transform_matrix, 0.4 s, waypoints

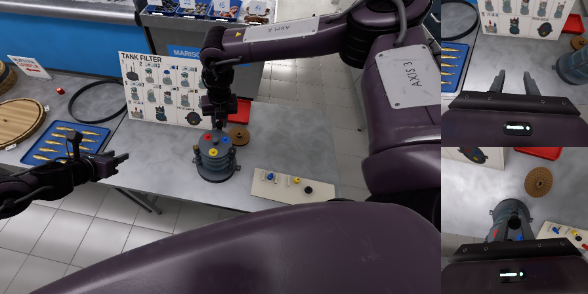R 520 -137 193, 0 0 -100, -19 -98 0, 26. L 496 217 187, 63 -33 -70, -47 -88 1, 40. Base. Head -17 58. Camera 121 -18 712, 50 -15 -85, -29 -96 0
right matrix: 0.981 -0.193 0.000 0.520 -0.193 -0.981 0.001 -0.137 0.000 -0.001 -1.000 0.193; gripper: 0.026
left matrix: 0.624 -0.467 0.626 0.496 -0.325 -0.884 -0.335 0.217 0.710 0.005 -0.704 0.187; gripper: 0.040
base: 0.000 0.000 0.000
head: -0.295 1.018

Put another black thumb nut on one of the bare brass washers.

right matrix: 0.414 -0.910 0.001 0.520 -0.910 -0.414 0.000 -0.137 0.001 -0.001 -1.000 0.191; gripper: 0.018
left matrix: 0.625 -0.467 0.626 0.496 -0.325 -0.884 -0.335 0.217 0.710 0.005 -0.704 0.187
base: 0.000 0.000 0.001
